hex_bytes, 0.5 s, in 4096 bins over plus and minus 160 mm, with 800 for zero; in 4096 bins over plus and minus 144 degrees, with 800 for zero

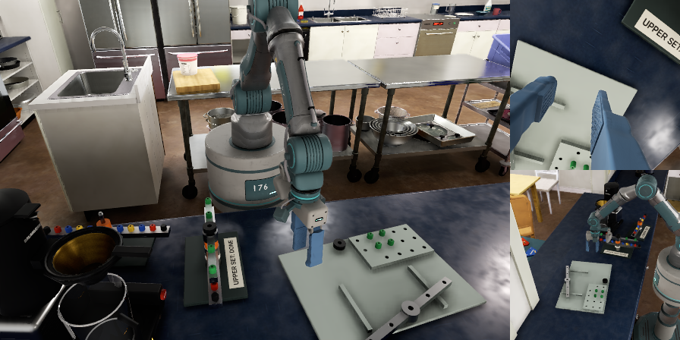R 101 574 600, -1 100 1, -40 -1 92, 49. Base. Camera 720, -1 52 86, 100 1 0

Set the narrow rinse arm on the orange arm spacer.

3123BE9F87FF8007B7749800800800
